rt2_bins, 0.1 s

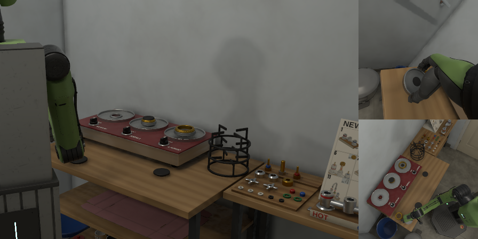R 503 -219 873, 1 0 -100, 97 -23 1, 76, tips 15 1 125, 24 93 126, 6 93 125, -10 41 57. Base. Camera -1465 71 1559, 87 -39 -30, -41 -91 2

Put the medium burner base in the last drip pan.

0 133 117 140 126 128 118 91 128 128 128 128 128 128 128 128 128 128 128 128 128 128 128
